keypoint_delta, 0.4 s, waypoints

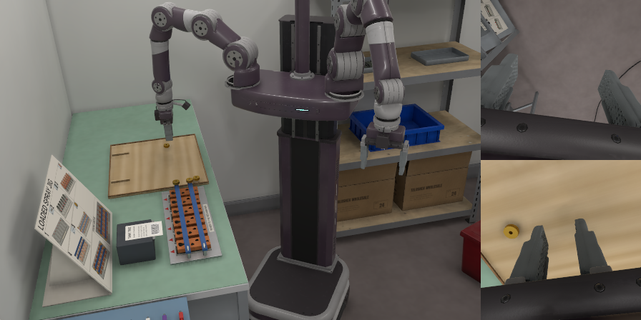R -343 924 1931, 1 100 -1, 10 -1 -99, 33. L 361 738 1276, 0 100 0, 91 0 -42, 94. Base. Camera 1031, -3 48 88, 100 5 0

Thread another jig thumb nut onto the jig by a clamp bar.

R472513579466501485532501517 L500500500 B500500500
